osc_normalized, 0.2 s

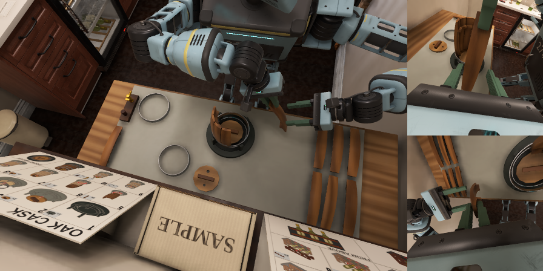R 421 123 292, -3 45 -89, 4 -89 -45, 13. L 411 194 224, 7 -88 -48, -100 -7 0, 54. Base. Camera 790 72 929, -31 -19 -93, -27 96 -11

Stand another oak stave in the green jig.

[0.096, -0.092, -0.004, -0.187, 0.040, -0.261, 1.00, -0.012, 0.178, -0.005, 0.101, -0.097, -0.176, 0.07, 0.000, 0.000, 0.000]
